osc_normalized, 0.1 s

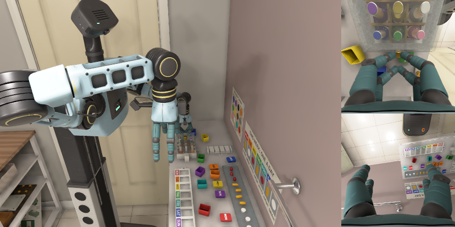R 364 -304 456, 0 0 -100, 0 100 0, 112, tips 19 -66 131, 19 66 131, -19 66 131, -19 -66 131. L 339 370 57, 0 0 -100, -99 -13 0, 7, tips 18 12 130, 19 -11 131, -19 -5 130, -19 5 130. Base. Camera 471 -840 831, -15 87 -46, 99 14 -5

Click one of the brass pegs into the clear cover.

[0.000, 0.000, 0.000, 0.000, 0.000, 0.000, -1.00, 0.000, 0.000, 0.000, 0.000, 0.000, 0.000, 0.000, 0.000, 0.000, 0.000, 0.000, 0.000, 0.000, 0.000, -0.012, 0.000, 0.000, 0.000, 1.00, 0.000, 0.000, 0.000, 0.000, 0.000, 0.000, 0.000, 0.000, 0.000, 0.000, 0.000, 0.000, 0.000, 0.000, 0.000]
